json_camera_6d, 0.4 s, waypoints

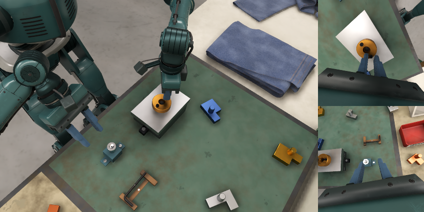R -169 71 646, 43 71 55, -52 70 -49, 40. L 23 -40 791, -7 54 84, -4 -84 54, 17. Base. Camera 746, 7 -54 -84
{"right": {"position": [-0.169, 0.071, 0.646], "rotation": [0.734, 0.076, -0.675, -0.522, 0.698, -0.490], "gripper": 0.040}, "left": {"position": [0.023, -0.040, 0.791], "rotation": [-0.997, -0.009, -0.080, -0.036, -0.839, 0.543], "gripper": 0.017}, "base": [0.000, 0.000, 0.000]}

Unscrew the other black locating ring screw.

{"right": {"position": [-0.168, 0.071, 0.646], "rotation": [0.734, 0.076, -0.675, -0.522, 0.698, -0.490], "gripper": 0.040}, "left": {"position": [0.020, -0.037, 0.786], "rotation": [-0.638, -0.670, 0.380, 0.766, -0.506, 0.396], "gripper": 0.017}, "base": [0.000, 0.000, 0.000]}
